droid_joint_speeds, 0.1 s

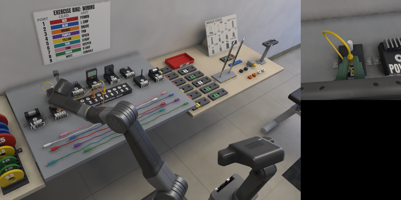R joints -26 47 50 -27 43 39, 822 224 58, 72 0 -69, 0 -100 0, 10. Torso joints 220. Base. Camera -215 483 974, 54 -50 -68, -60 -79 12

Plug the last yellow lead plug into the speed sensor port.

[0.00, 0.00, 0.00, 0.00, 0.00, 0.00, 1.00, 0.000, 0.000, 0.000, 0.00]
